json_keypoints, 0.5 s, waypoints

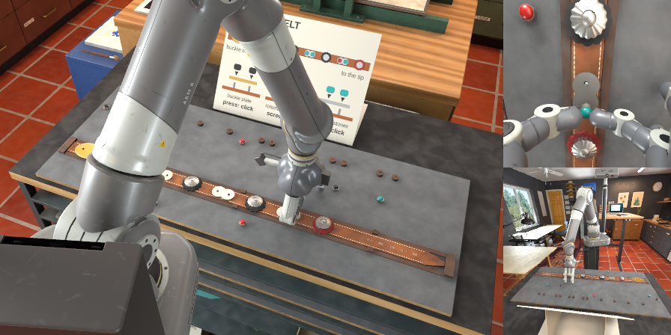R 396 -286 41, 0 0 -100, 95 -32 0, 7, tips 0 -18 158, 30 96 176, 0 13 160, -30 95 176. Base. Camera -344 -231 958, 69 5 -73, 7 -100 1
{"arm": {"points": [396.3, -286.3, 160.6, 383.1, -281.6, 40.6, 408.9, -290.4, 40.5], "thumb": [0.0, -17.6, 158.0], "index": [30.3, 96.0, 176.2], "middle": [0.0, 12.9, 160.3], "ring": [-30.3, 95.3, 175.9]}, "base": [0.0, 0.0, 0.000]}

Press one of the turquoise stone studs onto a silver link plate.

{"arm": {"points": [395.7, -284.4, 149.7, 386.6, -281.7, 29.6, 405.5, -288.1, 29.7], "thumb": [0.0, -12.3, 155.3], "index": [30.3, 96.3, 176.0], "middle": [0.0, 3.0, 155.0], "ring": [-30.3, 95.8, 175.7]}}
